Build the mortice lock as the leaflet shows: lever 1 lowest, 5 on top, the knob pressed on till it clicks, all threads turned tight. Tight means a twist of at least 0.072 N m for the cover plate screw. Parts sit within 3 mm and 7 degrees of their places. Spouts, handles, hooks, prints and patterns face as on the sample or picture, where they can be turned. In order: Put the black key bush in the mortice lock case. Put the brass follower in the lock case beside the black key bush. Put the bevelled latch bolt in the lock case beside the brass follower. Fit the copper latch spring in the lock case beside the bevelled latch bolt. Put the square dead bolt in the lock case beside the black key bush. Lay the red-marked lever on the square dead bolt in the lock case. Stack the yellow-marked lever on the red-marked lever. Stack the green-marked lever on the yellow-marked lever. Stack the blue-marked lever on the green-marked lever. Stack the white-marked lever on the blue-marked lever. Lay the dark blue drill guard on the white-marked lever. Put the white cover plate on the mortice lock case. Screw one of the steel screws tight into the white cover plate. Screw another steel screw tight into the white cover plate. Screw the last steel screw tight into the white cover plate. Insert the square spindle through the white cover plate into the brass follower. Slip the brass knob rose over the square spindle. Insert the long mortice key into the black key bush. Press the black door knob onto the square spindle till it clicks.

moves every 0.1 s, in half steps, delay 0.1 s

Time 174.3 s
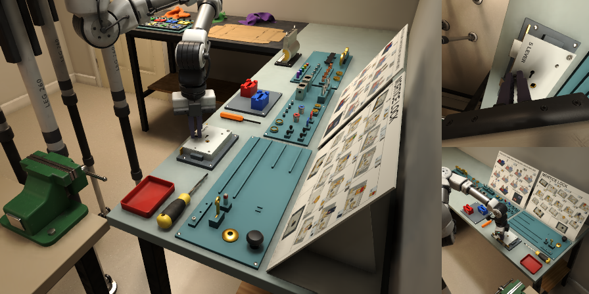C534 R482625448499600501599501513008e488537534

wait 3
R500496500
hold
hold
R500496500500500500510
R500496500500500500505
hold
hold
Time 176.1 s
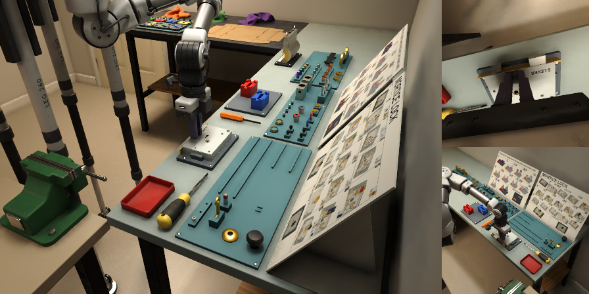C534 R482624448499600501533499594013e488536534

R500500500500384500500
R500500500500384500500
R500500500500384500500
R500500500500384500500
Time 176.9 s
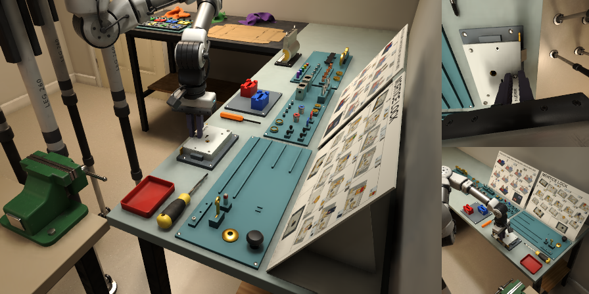C534 R482624448500600501401499517013e489535533

R500500500500384500500
R500500500500384500500
R500500500501382498500
R500500500501382498500e501498498
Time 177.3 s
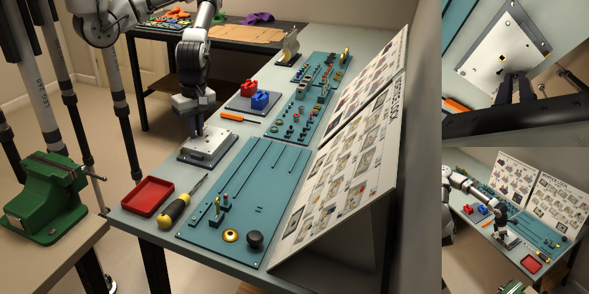C534 R482624448499600501423500436013e488534533

R500500500500384500500
R500500500500384500500
R500500500500384500500
R500500500500384500500
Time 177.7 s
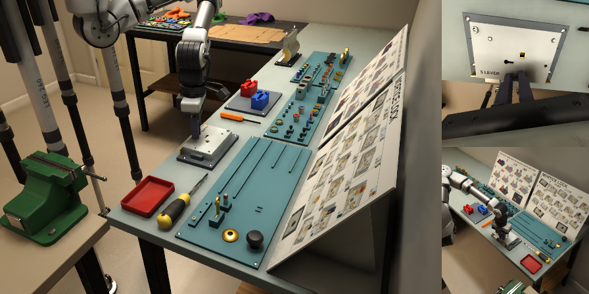C534 R482624448499600501500501400013e488533533

R500500500501408498500e501498498
R500500500501454498500
hold
hold
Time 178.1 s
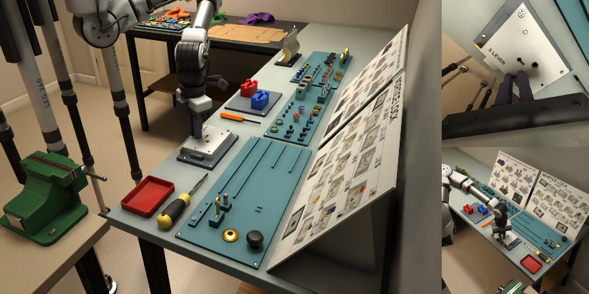C534 R482624448500600501559501419013e488532532

hold
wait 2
R500502500
hold
hold
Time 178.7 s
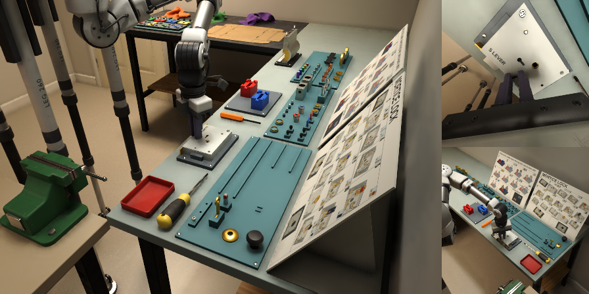C534 R482625448500600501559501419013e488532532

hold
R500500500500500500487
hold
hold
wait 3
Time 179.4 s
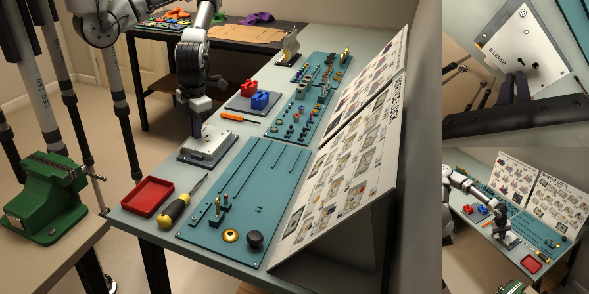C534 R482625448500600501559501419008e488532532

R500500500500526500500
R500500500500572500500
R500500500499604502500
R500500500499614502500
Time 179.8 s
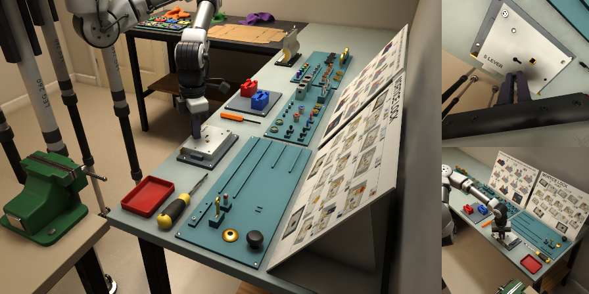C534 R482625448500600501528501404008e488533532

R500500500500616500500
R500500500500618500500
R500500500500618500500
R500500500500616500500
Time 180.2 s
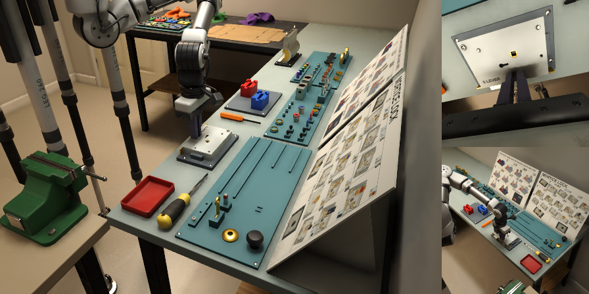C534 R482625448500600501445501417008e488533533

R500500500499616502500
R500500500499616502500
R500500500500616500500
R500500500500618500500
